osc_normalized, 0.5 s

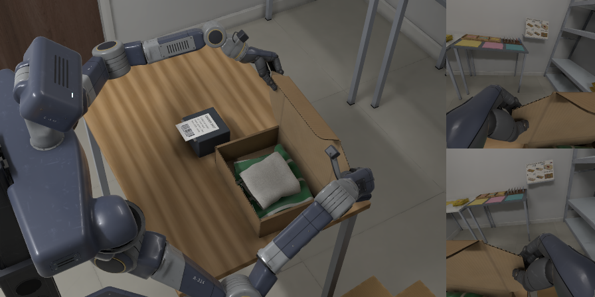R 689 -208 218, 17 68 -71, 97 -24 1, 0, tips 16 39 124, 22 51 125, 3 52 125, -12 49 122, -27 49 109. L 714 165 220, 8 -70 -71, -99 -11 0, 0, tips 16 -39 124, 22 -52 125, 5 -52 125, -13 -52 122, -27 -49 109. Base. Camera -40 -885 1380, 32 58 -75, 88 -48 0

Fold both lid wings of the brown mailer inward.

[-0.099, 0.043, 0.001, 0.004, 0.008, -0.528, 0.99, 0.000, 0.000, 0.000, 0.000, 0.000, 0.000, 0.000, 0.000, 0.000, -0.003, -0.009, -0.006, 0.000, 0.000, 0.000, -0.107, -0.032, -0.002, -0.010, 0.006, 0.536, 1.00, 0.000, 0.000, 0.000, 0.000, 0.000, 0.000, 0.000, 0.000, 0.000, 0.000, 0.000, 0.000, 0.000, 0.000, 0.000, 0.000, 0.000, 0.000]
